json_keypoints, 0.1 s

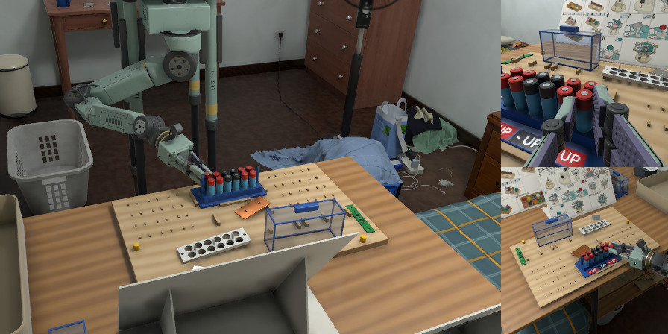R 688 -53 83, 89 42 -20, 43 -90 0, 17. Base. Camera 1818 -359 833, -79 31 -53, 34 94 4
{"arm": {"points": [581.8, -103.1, 106.2, 680.2, -36.1, 82.6, 696.1, -69.7, 82.6]}, "base": [0.0, 0.0, 0.000]}

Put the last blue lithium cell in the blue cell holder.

{"arm": {"points": [581.7, -103.1, 106.4, 678.0, -31.4, 82.8, 698.2, -74.2, 82.9]}}
